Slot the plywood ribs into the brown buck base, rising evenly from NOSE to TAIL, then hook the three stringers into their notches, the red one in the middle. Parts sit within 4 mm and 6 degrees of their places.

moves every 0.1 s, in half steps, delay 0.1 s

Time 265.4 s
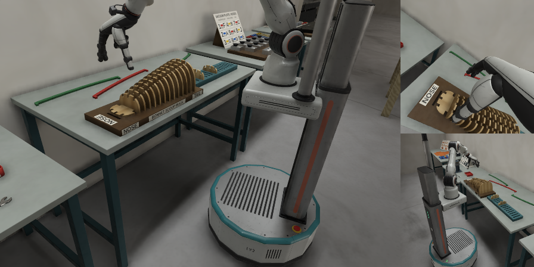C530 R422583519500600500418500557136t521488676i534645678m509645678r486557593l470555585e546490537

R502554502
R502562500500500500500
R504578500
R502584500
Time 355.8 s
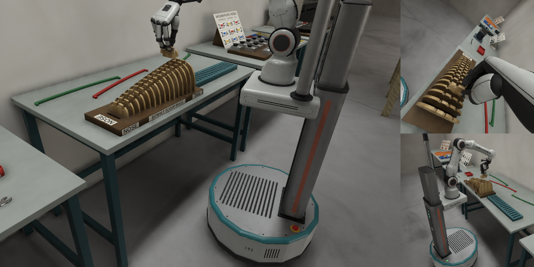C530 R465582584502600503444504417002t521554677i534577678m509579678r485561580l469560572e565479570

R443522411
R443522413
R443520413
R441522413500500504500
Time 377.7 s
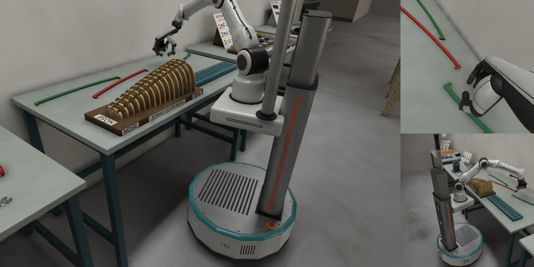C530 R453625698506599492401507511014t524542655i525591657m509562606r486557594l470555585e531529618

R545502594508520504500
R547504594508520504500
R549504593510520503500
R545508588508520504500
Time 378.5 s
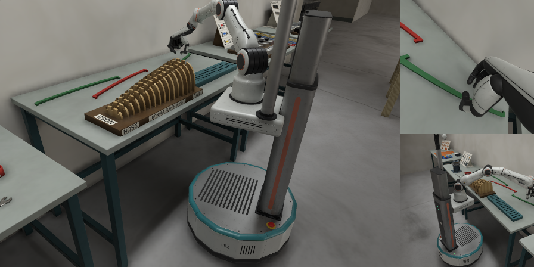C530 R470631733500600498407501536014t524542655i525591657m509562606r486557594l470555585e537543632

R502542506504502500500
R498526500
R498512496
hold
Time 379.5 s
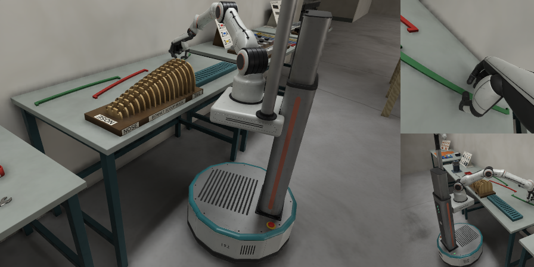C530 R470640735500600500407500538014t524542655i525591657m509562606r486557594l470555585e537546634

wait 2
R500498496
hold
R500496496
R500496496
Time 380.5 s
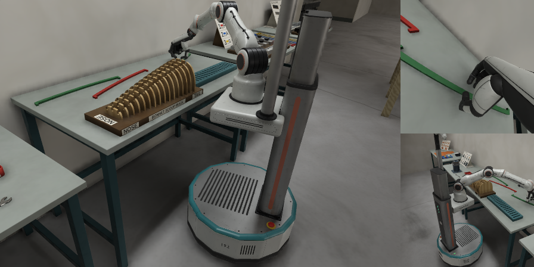C530 R470640734500600500407500538014t524542655i525591657m509562606r486557594l470555585e537546633

R502508494
R502506492
R502508492
R502508494
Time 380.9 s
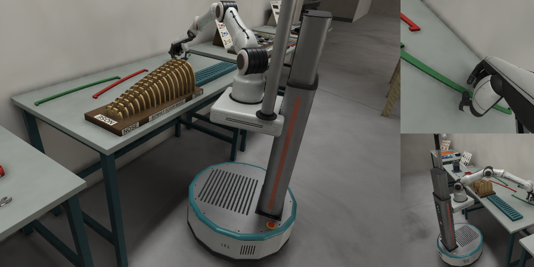C530 R470642733500600500407500538014t524542655i525591657m509562606r486557594l470555585e537546633

R502508496
R502508498
R502506498
R502502498
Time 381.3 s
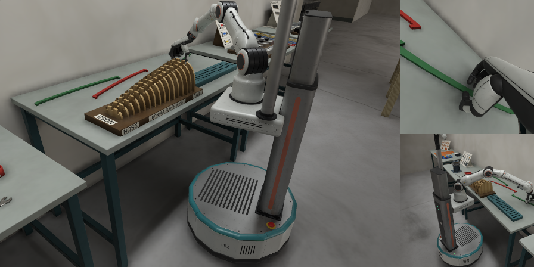C530 R470644733500600500407500538014t524542655i525591657m509562606r486557594l470555585e537546633

R500502498
R500504498
R500504498
R502504498
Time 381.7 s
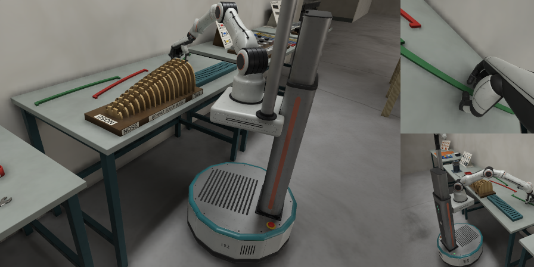C530 R470646733500600500407500538014t524542655i525591657m509562606r486557594l470555585e537547634

R502504498
R502504498
R500504498
R500506496
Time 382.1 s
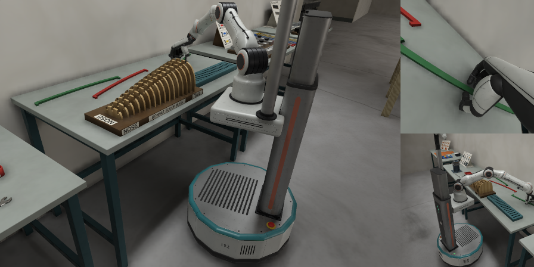C530 R470647733500600500407500538013t524542655i525591656m509562606r486557594l470555585e537547634

R502496498
hold
hold
R500498496
hold
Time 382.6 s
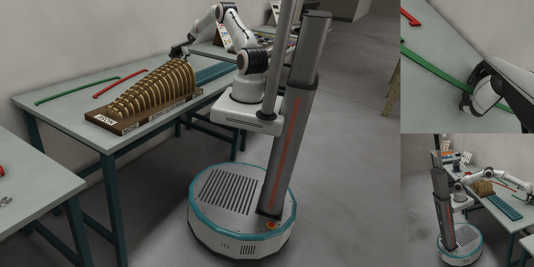C530 R470647733500600500407500538014t524542655i525591656m509562606r486557594l470555585e537547634

hold
Rt500505500i500495500
hold
Rt500505500
Rt500500499i500499500l501500499
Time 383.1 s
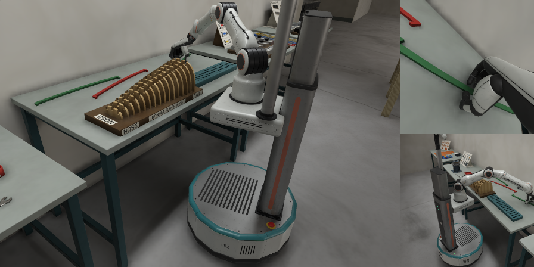C530 R470647733500600500407500538008t524545655i525588656m509562606r486557594l470555585e537547634

Rt501504498i501495498m500500497r500500497l501501497
Rt501509496i502490496m500499495r500500496l501500496
Rt502514495i503487494r500500496l501500496
Rt501510496i502491496m500500495r500500496l501501496
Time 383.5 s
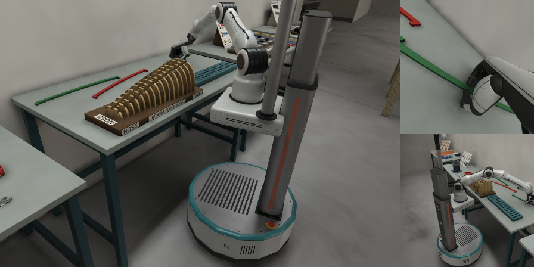C530 R470647733500600500407500538002t525549653i526583655m509561602r486557591l470556582e537547634

Ri501491496m500500495r500500496l501501496
Rt500511496i501488495r500501496
Rt501512495i502487494m500500496r500501496l500501497
Rt501513495m500500496r500501496l500501497
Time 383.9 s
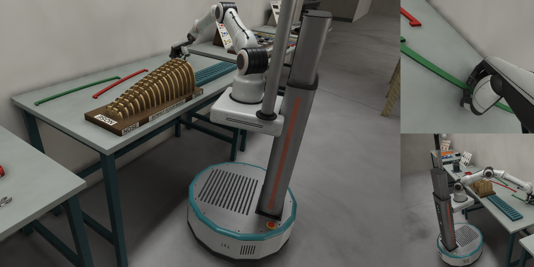C530 R470647733500600500407500538001t525550653i526584656m509561597r486557586l471557578e537547634

Rt502514494i503486493m500500496r499501496l500501497
Rm500501496r499501496l500501497
hold
R502494498m500502498r500502498l500501498
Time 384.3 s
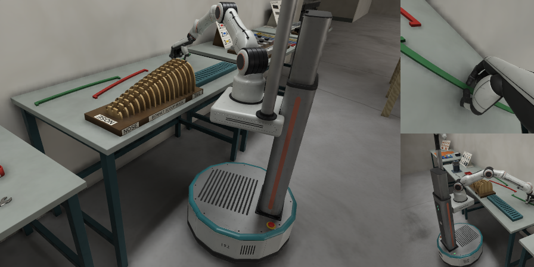C530 R470647733500600500407500538001t525550654i527583656m509562591r486558581l470558574e537547634

R502486498
R502474498
R500468498m500501499r499502499
R500464498
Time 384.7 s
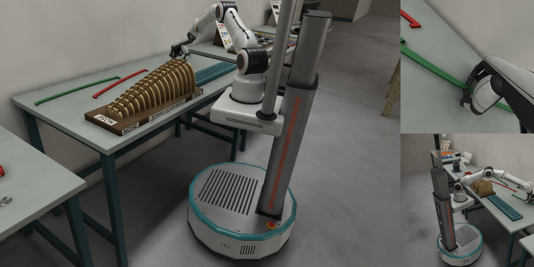C530 R470643733500600500407500538001t525550654i527583656m509563590r486560580l469559572e537545633

R500456498
R504446496
R508440494
R515446485498500500500
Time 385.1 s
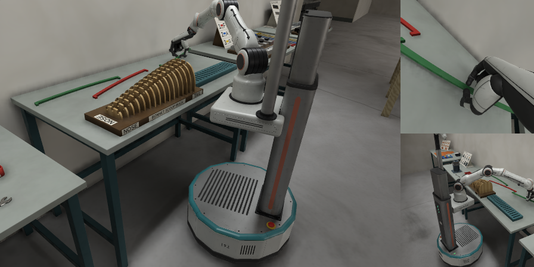C530 R470635733500600500407500538002t525550654i527583656m509564589r485561579l469559572e538542632

R525462475496502500500
R536476466
R548482455496504500500
R557482445496506498500
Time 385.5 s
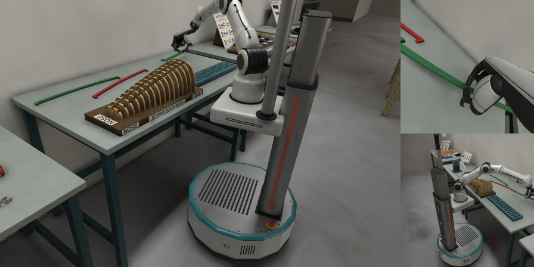C530 R477626727500600499408500539002t525551654i527583656m509564589r485561579l469559572e542530625

R564480434496508498500
R570480430496510498500
R572482428498510496500
R574482424498510496500
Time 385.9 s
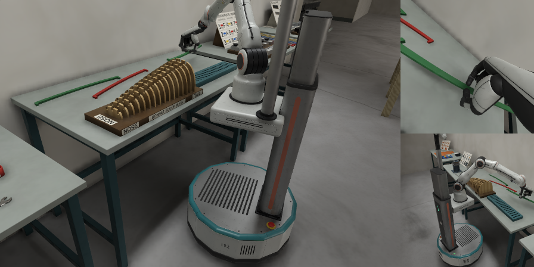C530 R489623715500600497411501545002t525551654i527583656m509564589r485561579l469559572e548519615

R574482422498510498500
R572484420498510498500
R570486420500510498500
R568486422500510500500
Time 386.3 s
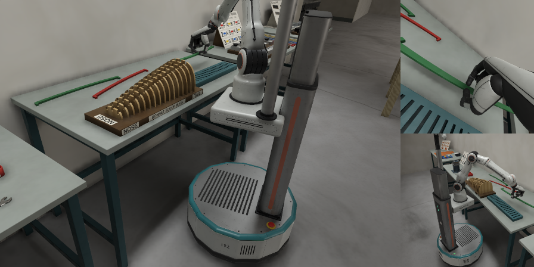C530 R506620699500600498415501552002t525550654i527583656m509564589r485561579l469559572e556507598

R562486428500508500500
R556488435498506498500
R547490445498506498500
R538496456498506498500
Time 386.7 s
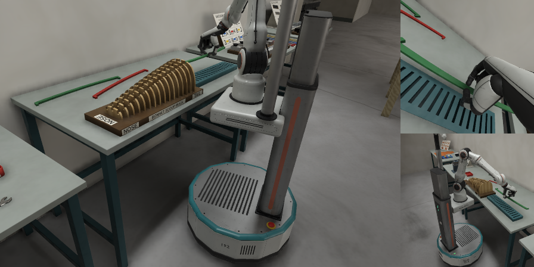C530 R521617682499600500419499558002t525550654i527583656m509564589r485561579l469559572e562499577

R530502464498504498500
R523516473498502498500
R515534483498502498500
R508548492
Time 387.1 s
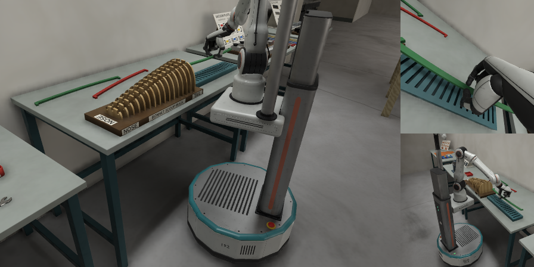C530 R527618675499600500421499561002t525550654i527583656m509564589r485561579l469559572e563498572

R504550496500500498500
R502542498
R500532498
R500518498
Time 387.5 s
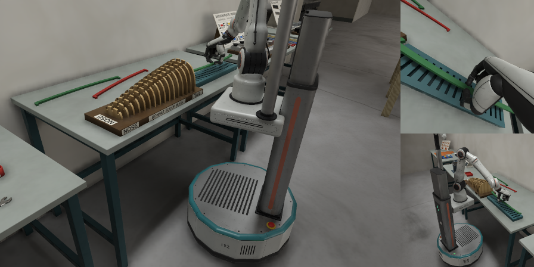C530 R528628674500600500421500561002t525550654i527583656m509564589r485561579l469559572e563499577

R500508498
hold
hold
hold
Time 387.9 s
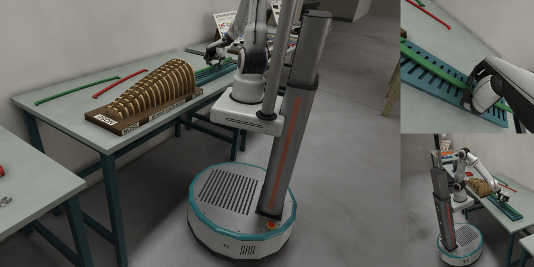C530 R528631674500600500421500561002t525550654i527583656m509564589r485561579l469559572e563500579

hold
hold
hold
R498500500
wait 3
R500500498
R500506498500500502500
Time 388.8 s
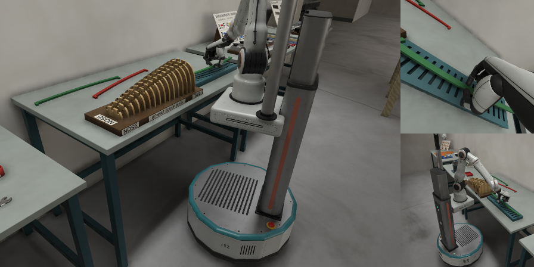C530 R528631674500600500421500561002t525550654i527583656m509564589r485561579l469559572e563500579

R502510496
R502510496
R502510496500500502500
R500510496500498502500
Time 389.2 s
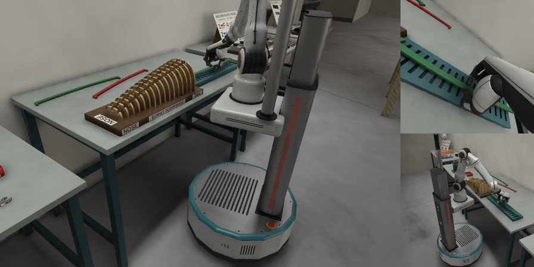C530 R528633674499600500421499561002t525550654i527583656m509564589r485561579l469559572e563500581

R500510496
R500510498
R500510498
R500508498
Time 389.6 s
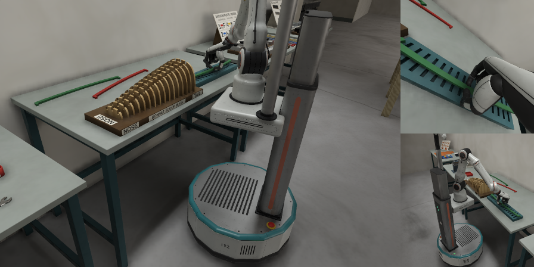C530 R528636673498600500420499561002t525550654i527583656m509564589r485561579l469559572e563501583

R500506500
R500506500
R500506498
R500506498
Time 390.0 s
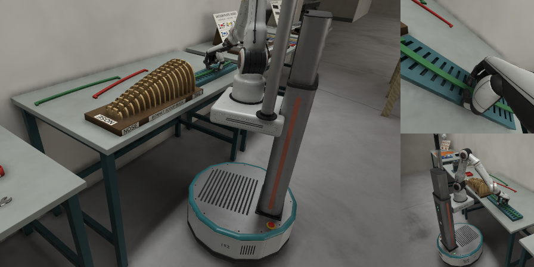C530 R528638673498600500421499561002t525550654i527583656m509564589r485561579l469559572e563501584

R500506500
R500504500
R500504498
R500498498
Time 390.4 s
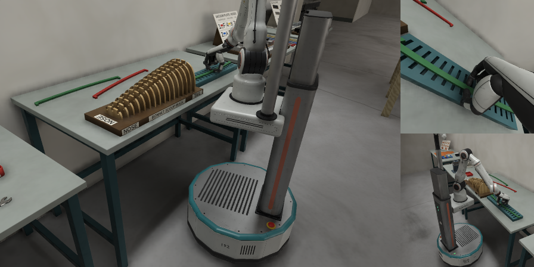C530 R528639673498600500421498561002t525550654i527583656m509564589r485561579l469559572e563501585

hold
hold
hold
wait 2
Rt501507497i501492496
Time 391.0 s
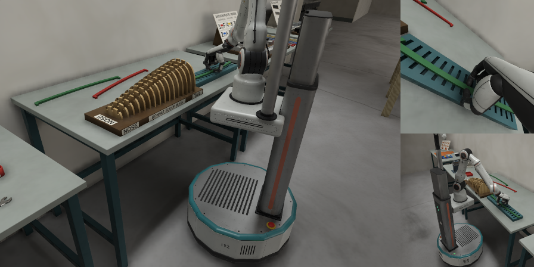C530 R528639673498600500421499561003t525550654i526584657m509564589r485561579l469559572e563501585

Rt500501500i500499500
Rt500499500i500501500
Rt500498500i500502500
Rt500498500i500502500
Rt500497500i500503500
Rt500496500i500503500
Ri499503500m500499504r500499502l500499502
Rm500498509r501495505l501496504
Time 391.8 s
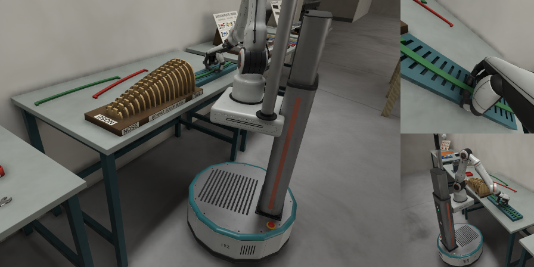C530 R528639673498600500421499561009t525546654i526588657m509564589r485561579l469559572e563501585

Ri499501500m500497511r501499507l500497507
Rm500499510r501499505l500499505
Rt499500501i499500500m500500507r499502507l501500503
R500488500t499498501i499502500l501501504
